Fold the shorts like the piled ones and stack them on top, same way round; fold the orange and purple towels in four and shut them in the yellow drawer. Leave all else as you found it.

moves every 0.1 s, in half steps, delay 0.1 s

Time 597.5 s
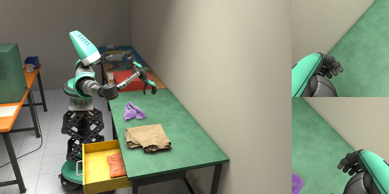C526 R509692673491600502587507548056t515511625i521582626m504583626r487582622l473585609e444653590 L484692775493600494401493508056t515489624i521418625m504418625r487418622l472415609e391666818

R493508498499518499500t500503500m500499500r500498500l500497500
R489512497497526497500t501513498i500494499m500496499
R486516497497530497500t500502500i500499500m500499500r500498500
R484522498497534497500t501510498i500493499m500495499
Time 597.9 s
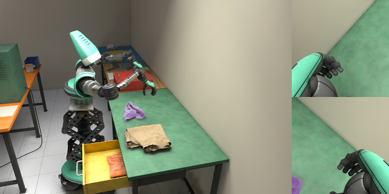C526 R507695673493600503595506532045t515519624i521578625m504580625r487580622l473582609e444653590 L484692775493600494401493508056t515489624i521418625m504418625r487418622l472415609e391666818

R486524500496534496500t500495500i500501500m500499500
R487526501496534496500t500496500m500501500
R487526501497534497500m500502500
R486528502496532498500m500501500
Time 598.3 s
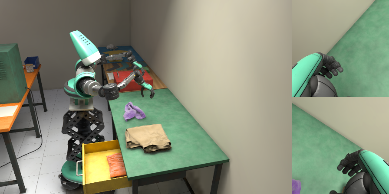C526 R504700673496600503600504507049t515515624i521579625m504579625r487580622l473582609e446654591 L484692775493600494401493508056t515489624i521418625m504418625r487418622l472415609e391666818

R484530504496532498500e516492520
R486530505497534497500
R487530504497534497500
R487532504497534497500
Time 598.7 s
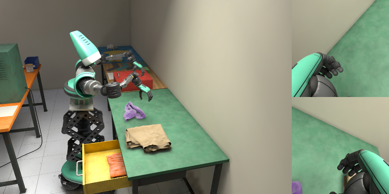C526 R501707674499600501598502482050t515515624i521579625m504580625r487580622l473582609e449653596 L484692775493600494401493508056t515489624i521418625m504418625r487418622l472415609e391666818

R487534504496534498500
R486536505499534501500
R487538507501532501500
R486540508501532501500
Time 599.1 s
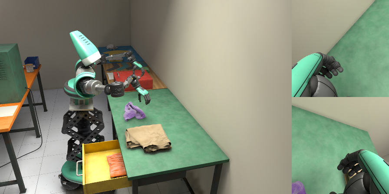C526 R499715675499600501591501458050t515515624i521579625m504580625r487580622l473582609e454655602 L484692775493600494401493508056t515489624i521418625m504418625r487418622l472415609e391666818

R486544508500534503500e523508536
R486546508500534503500
R486546511501534501500
R484550512501534501500
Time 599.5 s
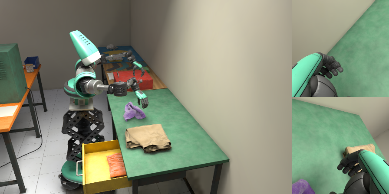C526 R496724677498600502577503436050t515515624i521579625m504580625r487580622l473582609e459658610 L484692775493600494401493508056t515489624i521418625m504418625r487418622l472415609e391666818

R485550514500534503500
R485552514500534503500
R485552514501532501500
R488542511501524501500e510520529
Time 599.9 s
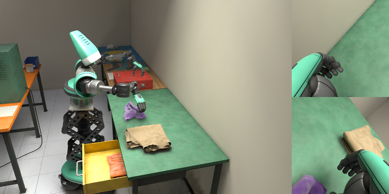C526 R492736680497600504559505419050t515515624i521579625m504580625r487580622l473582609e463664618 L484692775493600494401493508056t515489624i521418625m504418625r487418622l472415609e391666818

R491528508501516501500
R494514503500510500500
hold
hold
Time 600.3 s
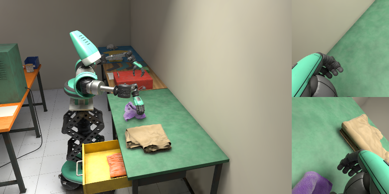C526 R491740681497600504552505415050t515515624i521579625m504580625r487580622l473582609e464666621 L484692775493600494401493508056t515489624i521418625m504418625r487418622l472415609e391666818

R500498500
R500500500t500503500i500497500m500498500r500497500l500497500
R500506500t500505500i500495500m500495500r500495500l500495500
R501516499
R503524497t500508500i500497500m500499500
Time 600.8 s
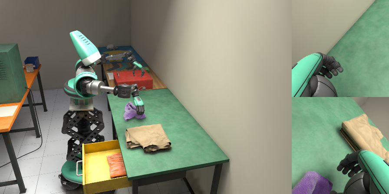C526 R491742681497600504552505415042t515518624i521575625m504575625r487576622l472578609e464667621 L484692775493600494401493508056t515489624i521418625m504418625r487418622l472415609e391666818

R503528497t500501500i500499500m500499500
R501528499t500506499i500496500m500498500
R501530499t500497500i500500501m500499500
R501530499i500501500
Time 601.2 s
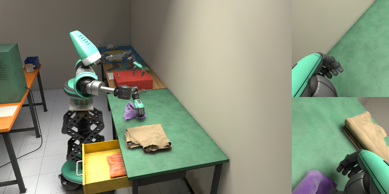C526 R492748680497600504552505415035t515523624i521572625m504574625r487575622l472577609e464670622 L484692775493600494401493508056t515489624i521418625m504418625r487418622l472415609e391666818

R501530499
R501530499
R503530497e501508507
R501522499
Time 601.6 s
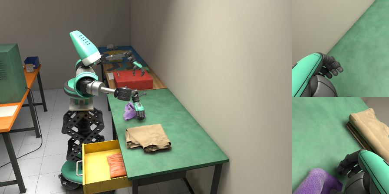C526 R493755680497600504552505415040t515519624i521574625m504574625r487575622l472577609e464673623 L484692775493600494401493508056t515489624i521418625m504418625r487418622l472415609e391666818

R501514499
R500508500
hold
hold
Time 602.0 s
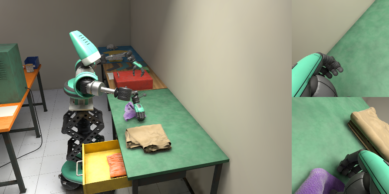C526 R493756680498600504552505415040t515519624i521574625m504574625r487575622l472577609e464673624 L484692775493600494401493508056t515489624i521418625m504418625r487418622l472415609e391666818

R500508500t500502500i500499500m500498500r500497500l500497500
R500510500t500504500i500497500m500496500r500495500l500495500
R499510501m500496500r500495500l500495500
R497510503t500504500m500496500r500495500l500495500
R496510504t500504500m500496500r500495500l500495500
R496510504t500504500m500496500r500495500l500495500
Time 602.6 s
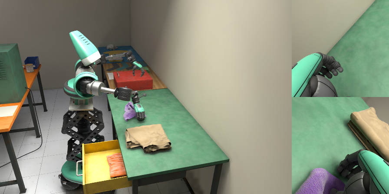C526 R493756680498600504552504415035t515522624i521574625m504569625r487568622l472570609e464673624 L484692775493600494401493508056t515489624i521418625m504418625r487418622l472415609e391666818

R494510505t500504500i500501500m500496500r500494500l500495500
R494510505t500504500m500496500r500494500l500495500
R494510505t500504500i500501500m500496500r500494500l500495500
R496510504t500504500i500501500m500496500r500494500l500495500
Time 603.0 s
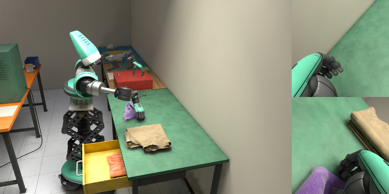C526 R492756681498600504552504415031t515525624i521577625m504565625r487562622l472564609e464674625 L484692775493600494401493508056t515489624i521418625m504418625r487418622l472415609e391666818

R496510504t500504500m500496500r500494500l500495500
R496510504t500504500i501500500m500496500r500494500l500495500
R496510504t500504500i501500500m500496500r500494500l500495500
R496510504t500504500m500495500r500494500l501495500
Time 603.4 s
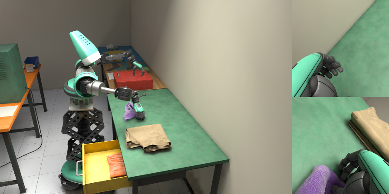C526 R492756682498600504552504415026t515529624i521581625m504560625r487554622l472558609e464674625 L484692775493600494401493508056t515489624i521418625m504418625r487418622l472415609e391666818

R496510504t500504500i500500501m500495500r500494500l501495500
R496510504t500504500m500495500l500495500
R496510504t500504500m500495500l500495500
Rt500504500i500499500m500495500
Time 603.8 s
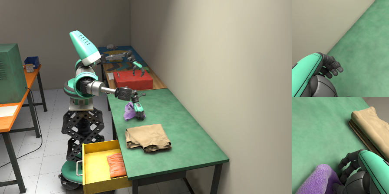C526 R491756683498600504552504415021t515534624i521584625m504554625r487548622l472552609e465674626 L484692775493600494401493508056t515489624i521418625m504418625r487418622l472415609e391666818

Rt500504500i501500500m500495500
R497510500t500505500m500494500
Rt500505500
Rt501513496i500492500m500495497r500514500l500512500
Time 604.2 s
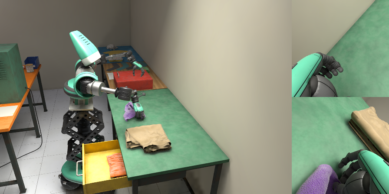C526 R491756683498600504552505415017t515536625i521586625m504551627r487547622l472549609e465674626 L484692775493600494401493508056t515489624i521418625m504418625r487418622l472415609e391666818

Rt503527488i499483498m501491494r500513500l500513500
Rt505537480i499478497m502487492r500510500l500510500
Rt504534482m502486493
Rt501525486i500490498m503486494r500499500l500499500
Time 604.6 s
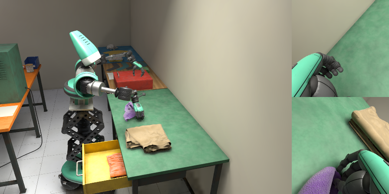C526 R491756683498600504552505415000t519553619i520570624m502548624r487560622l472561609e465674626 L484692775493600494401493508056t515489624i521418625m504418625r487418622l472415609e391666818

Rt500519489r500498500
Ri500489498m502493496l500498500
Rt500519489r500498500
hold
hold
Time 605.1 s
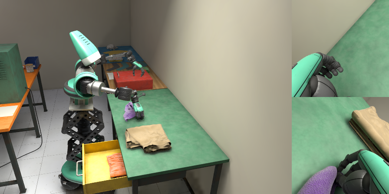C526 R491756683498600504552505415000t521556619i521572624m504544624r487557622l472559609e465674626 L484692775493600494401493508056t515489624i521418625m504418625r487418622l472415609e391666818

R501504499i499488498l500499500
R501502499t499519488
Rr500499500
R500500497i500487497
hold
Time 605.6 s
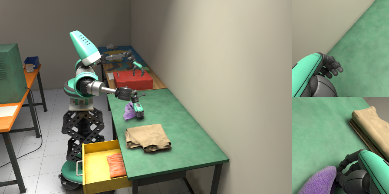C526 R491756683497600504552505415000t521556619i521572624m504544624r487556622l472558609e465674626 L484692775493600494401493508056t515489624i521418625m504418625r487418622l472415609e391666818

R500498497
hold
R500494500
R500488500
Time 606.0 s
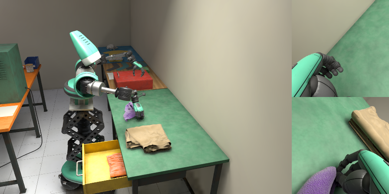C526 R491755683497600504552505415000t521556619i521572624m504544624r487556622l472558609e465674626 L484692775493600494401493508056t515489624i521418625m504418625r487418622l472415609e391666818

R500484500
R500476500
R500470500
R500464500
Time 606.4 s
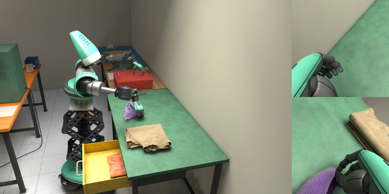C526 R491750683497600504552505415000t521556619i521572624m504544623r487556622l472558609e464672625 L484692775493600494401493508056t515489624i521418625m504418625r487418622l472415609e391666818

R500462500e500478494
R500468500e500478497
R500476500
R500488500
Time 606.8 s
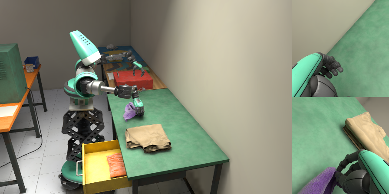C526 R491744683497600504552505415000t521556619i521572624m504544623r487556622l472558609e464668624 L484692775493600494401493508056t515489624i521418625m504418625r487418622l472415609e391666818

R500496500
hold
hold
R501486501499494499500 L499500499497502500500
R506472503497490497500 L499500499493502498500
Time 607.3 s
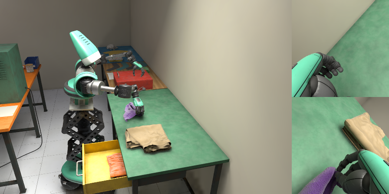C526 R491742683497600504553505416000t521556619i521572624m504544623r487556622l472558609e464667624 L484692775493600493401493508056t515489624i521418625m504418625r487418622l472415609e391666818

R508458506496486496500 L500502500489502497500
R510450507493482496500 L499504499489504497500
R511446506492480494500 L499504499487504498500
R511446506493480493500 L497506497486504497500
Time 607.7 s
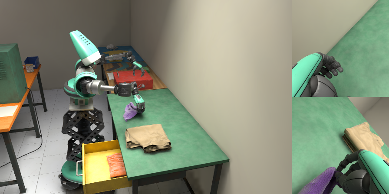C526 R493734684500600500562500422000t521556619i521572624m504543623r487556622l472558609e464662623 L484692774494599486401496511056t515489624i521418625m504418625r487418622l472415609e388667819

R511446506495480494500e497466500 L497506497486504497500
R511446509493480496500 L499504496486504497500
R511448509495480494500 L499504496486504497500
R511448509496478493500 L497504497487504498500
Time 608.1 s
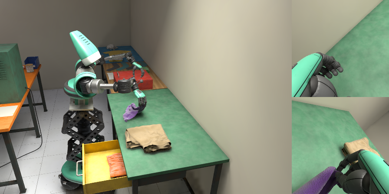C526 R496722686505600495573493432000t521556619i521573625m504543623r487556622l472558609e464656623 L484694773496597476401499514056t515489624i521418625m504418625r487418622l472415609e385669820

R510446507496476493500 L497506497487504498500
R510446507496476493500 L499504496486504497500
R511448509497476491500e490470490 L497504494486504497500
R511448509497476491500e489472486 L496504496487502498500
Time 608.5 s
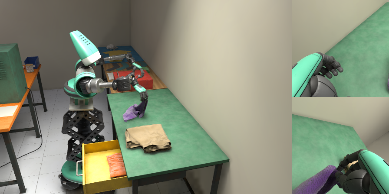C526 R498711687511599494583487446000t521557618i521573625m504542623r487556622l472558609e462650620 L484695772497594467402503517056t515489624i521418625m504418625r487418622l472415609e383670820

R510446510497474491500e488474484 L496506496487502498500
R510448510497474491500e488476487 L497506494486504497500
R510448510497476491500 L497504494486504497500
R508448512499476493500 L496506496487504498500
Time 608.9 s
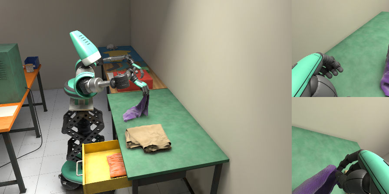C526 R501699690519598494591480463000t521557618i521573625m504542622r487556622l472558609e459645617 L483696771498591458402507519056t515489624i521418625m504418625r487418622l472415609e381671821

R509446513499474493500 L497504494487502498500
R510446510497474491500 L496506493486502497500
R508446509497476491500 L496504493486504497500
R507446510499476493500e485482484 L497504494487504498500
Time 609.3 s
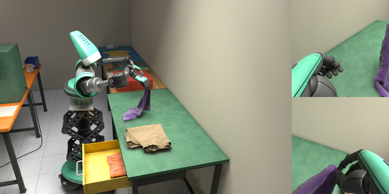C526 R503686692526596497595474483000t522557618i521573625m505541622r487556622l472558609e456642613 L482697769498585448403511521056t515489624i521418625m504418625r487418622l472415609e379673821

R507448510499474493500e484482483 L497506494487504498500
R507446510497474491500 L496506496487502498500
R505446509500476492500 L496506496487502498500
R504446507503476492500 L497506494487504498500
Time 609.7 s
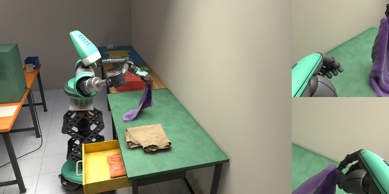C526 R505675695532595500595468501000t522558618i521573625m505541622r487556622l472558609e453639609 L482698767498580440403514522056t515489624i521418625m504418625r487418622l472415609e378674821

R504446507503474492500t498517489 L500504494486504500500
R505446509503474492500 L497504494486504500500
R505446509503476492500 L497504494489504500500
R504446507503476492500e484494480 L497506494489504500500
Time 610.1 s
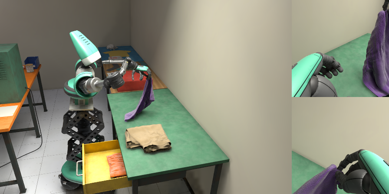C526 R506665697536593508592463516000t522558618i521573625m505540621r487556622l472558609e450639604 L481699766497574433404517523056t515489624i521418625m504418625r487418622l472415609e378676821

R501446507503474492500 L497506494486504500500
R503446506503474492500 L497506494486504500500
R504446507503476492500 L497504494487504501500
R504446507503476492500 L497504494489502500500
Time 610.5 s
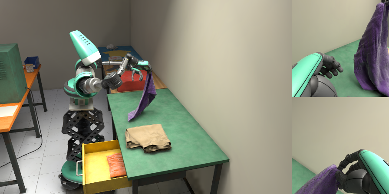C526 R506653698540590516584457532000t522558618i521573625m505540621r487556622l472558609e448639600 L481700765495568427405519524056t515489624i521418625m504418625r487418622l472415609e378678820

R501458507502480493500 L497504494490502498500
R500470503502486496500 L497502497492502500500
R499484501 L499500499
R500494500501498499500
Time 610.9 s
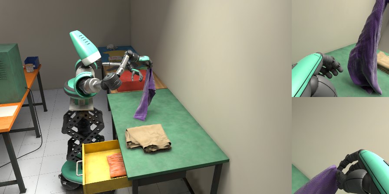C526 R507645700541589522578454542000t522559618i521573625m505539621r487556622l472558609e447639599 L480700764494563422405521524056t515489624i521418625m504418625r487418622l472415609e378679820

hold
hold
hold
hold
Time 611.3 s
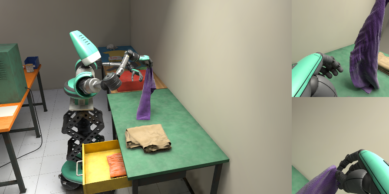C526 R507645700541588522578453542000t522559618i521573625m505539621r487556622l472558609e447639599 L480700764494563422405521524056t515489624i521418625m504418625r487418622l472415609e378679820

R499502499 L500500500
R497502500
hold
hold
